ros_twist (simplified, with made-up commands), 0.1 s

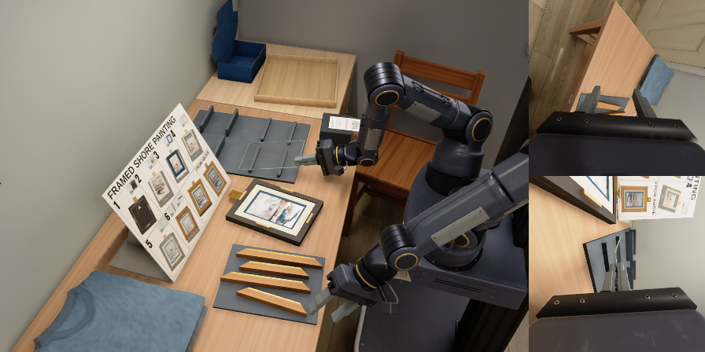R 534 -119 61, 94 10 -32, 32 3 95, 2. L 317 501 177, 52 27 -81, 71 38 59, 59. Base. Camera 256 1134 1080, 23 -73 -65, -95 -31 1

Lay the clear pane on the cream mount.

right_twist: {linear: {x: 0.000, y: 0.000, z: 0.000}, angular: {x: 0.00, y: 0.00, z: 0.00}}
right_gripper: {position: 0.000}
left_twist: {linear: {x: 0.000, y: 0.000, z: 0.000}, angular: {x: 0.00, y: 0.00, z: 0.00}}
left_gripper: {position: 0.059}
cmd_vel: {linear: {x: 0.000, y: 0.000}, angular: {z: 0.00}}
